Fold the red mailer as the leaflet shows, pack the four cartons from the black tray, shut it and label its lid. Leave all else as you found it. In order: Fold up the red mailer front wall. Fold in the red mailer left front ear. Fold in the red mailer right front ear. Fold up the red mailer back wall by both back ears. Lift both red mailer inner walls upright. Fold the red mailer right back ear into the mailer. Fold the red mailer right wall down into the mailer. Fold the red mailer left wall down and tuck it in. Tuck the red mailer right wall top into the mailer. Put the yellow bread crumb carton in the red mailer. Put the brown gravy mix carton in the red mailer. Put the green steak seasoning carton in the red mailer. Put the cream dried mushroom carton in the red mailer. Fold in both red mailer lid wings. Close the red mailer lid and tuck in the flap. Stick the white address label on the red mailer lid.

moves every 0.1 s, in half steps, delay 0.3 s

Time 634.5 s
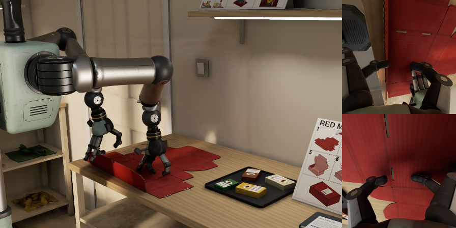C514 R483667686510599490436514576047t500466629i523609623m500532631r477608623e487554634 L427645705519598512568478570043t500534629i523399631m500473630r477400631e381533748

Ri500495504r500499500 L444504493484446511500e470506516
Ri500495504r500499500 L442504493484446511500
Ri500495503r500499500 L442502495485448509500
Ri500495503r500499500 L444504495485450509500
Ri500495503r500499500 L448514494485452509500
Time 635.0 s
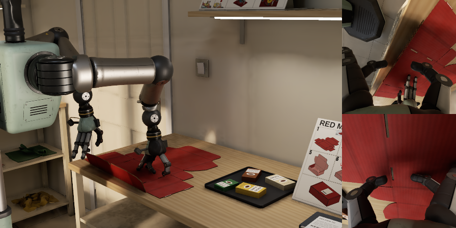C514 R483667686509599490436514576047t500466629i523608623m500532631r477608623e487554634 L411645704506600503528496596047t500534629i523399631m500469630r477400631e372534753

Ri500495503r500499500 L464540493489466506500
Ri500495503r500499500 L481564496494482503500
Rr500499499 L496574501498494502500e512552500
Rr500499499 L507568503e516544497
Rr500499499 L506538501e508526500
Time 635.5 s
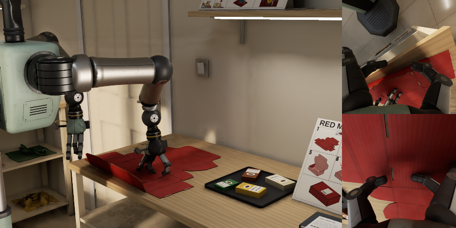C514 R483667686510599490436514576047t500466629i523608623m500532631r477608623e487554634 L400651702501600493493507600047t500534629i523399631m500469630r477400631e362544758

Ri500496503r500499499 Le502508500
Ri500496503r500499499 L500500498
Ri500496503r500499499
Ri500496503r500499499 L505500503
Ri500496503r500500499 L516502521500502500500
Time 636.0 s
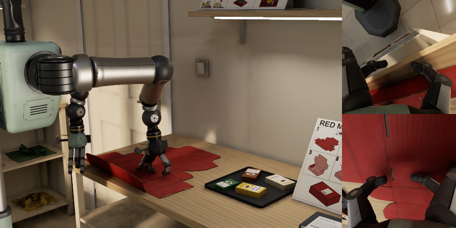C514 R483667686509599490436514576047t500466629i523608623m500532631r477608623e487554634 L400663703500600493492507599047t500534629i523399631m500469630r477400631e364550758

Ri500496503r500500499 L530504539500506500500
Ri500496503r500500499 L539502545500510500500
Ri500496503r500500499 L540496539500518500500e494506503
Ri500496503r500500499 L538490529500534500500
Ri500496503r500500499 L534486520500546500500
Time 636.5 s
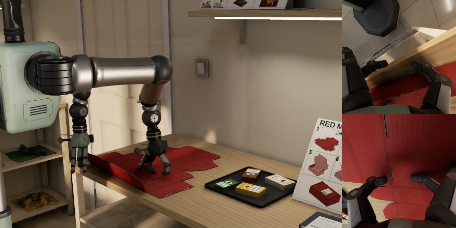C514 R483667686509599490436514576047t500466629i523608623m500532631r477608623e487554634 L406664710500600493496507600047t500534629i523399631m500469630r477400631e363549758

Ri500496503r500500499 L534484510500552500500
Ri500496503r500500499 L532486498500554500500
Ri500496503r500500499 L530488488500554500500
Ri500496503r500500499 L530490478500550500500
Ri500496503r500500499 L530492466500536500500t500499500
